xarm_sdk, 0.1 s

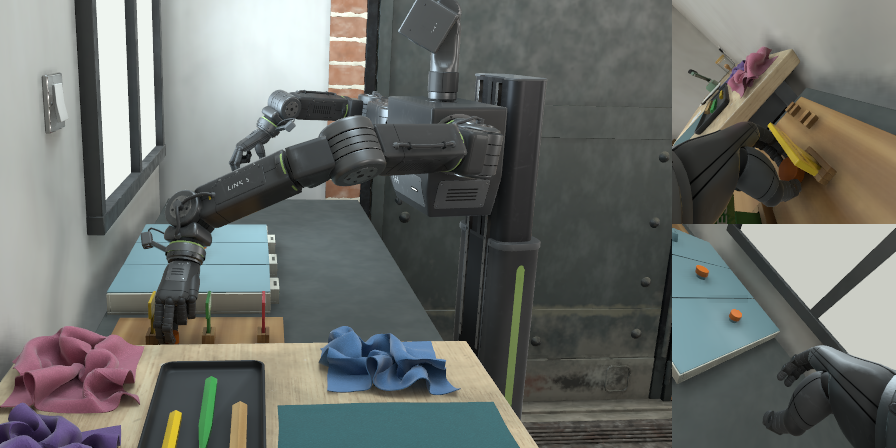R 410 -399 152, 0 1 -100, 99 10 0, 39, tips 13 13 104, 20 65 105, 6 66 105, -9 34 55, -18 33 50. L 650 339 29, 0 0 -100, -33 -95 0, 23, tips 13 -22 104, 20 -58 105, 5 -57 105, -9 -36 47, -19 -35 43. Base. Camera 695 1467 501, -26 -93 -25, -96 26 3
right.set_servo_cartesian([410.2, -398.7, 152.2, 179.8, -0.3, 95.8])
right.set_gripper_position(416)
right.move_thumb(12.9, 13.5, 104.4)
right.move_index(20.0, 65.3, 105.5)
right.move_middle(5.7, 65.7, 105.2)
right.move_ring(-8.7, 33.9, 55.2)
right.move_little(-18.2, 33.0, 49.7)
left.set_servo_cartesian([650.5, 339.4, 28.7, -179.8, 0.1, -19.0])
left.set_gripper_position(239)
left.move_thumb(12.9, -22.1, 104.1)
left.move_index(20.2, -57.9, 105.2)
left.move_middle(5.4, -56.8, 105.0)
left.move_ring(-8.6, -36.0, 47.0)
left.move_little(-18.6, -35.4, 42.7)
base.move(0.0, 0.0, 0.0)

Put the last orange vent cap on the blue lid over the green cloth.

right.set_servo_cartesian([410.1, -398.6, 152.3, 179.8, -0.3, 95.8])
right.set_gripper_position(417)
right.move_thumb(13.0, 13.3, 104.4)
right.move_ring(-8.8, 33.8, 55.2)
right.move_little(-18.0, 33.0, 49.4)
left.set_servo_cartesian([650.3, 339.4, 40.3, -179.8, 0.1, -19.0])
left.set_gripper_position(77)
left.move_thumb(14.8, -40.5, 98.1)
left.move_index(18.2, -49.4, 103.0)
left.move_middle(5.3, -47.6, 101.8)
left.move_ring(-8.7, -36.1, 47.0)
left.move_little(-18.1, -34.6, 43.2)
